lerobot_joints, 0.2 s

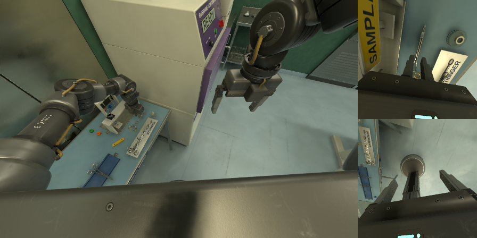R joints 128 32 -89 141 -76 36 -156, 340 -184 1337, 0 0 -100, 0 -100 0, 110. L joints 76 15 -113 49 -62 3 104, 626 260 929, 3 6 -100, -41 -91 -7, 18. Torso joints 939. Camera 121 -4 1622, 55 -3 -83, -6 -100 0
{"right_j1.pos": 128.0, "right_j2.pos": 31.8, "right_j3.pos": -88.8, "right_j4.pos": 140.7, "right_j5.pos": -76.3, "right_j6.pos": 36.4, "right_j7.pos": -156.1, "right_grip.pos": 100, "left_j1.pos": 76.1, "left_j2.pos": 15.1, "left_j3.pos": -113.1, "left_j4.pos": 49.0, "left_j5.pos": -61.7, "left_j6.pos": 2.6, "left_j7.pos": 103.7, "left_grip.pos": 16, "t1.pos": 939.1}

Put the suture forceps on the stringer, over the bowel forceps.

{"right_j1.pos": 128.0, "right_j2.pos": 31.9, "right_j3.pos": -88.9, "right_j4.pos": 140.6, "right_j5.pos": -76.3, "right_j6.pos": 36.4, "right_j7.pos": -156.4, "right_grip.pos": 100, "left_j1.pos": 73.5, "left_j2.pos": 10.3, "left_j3.pos": -115.2, "left_j4.pos": 38.1, "left_j5.pos": -59.9, "left_j6.pos": 6.7, "left_j7.pos": 99.8, "left_grip.pos": 16, "t1.pos": 939.1}
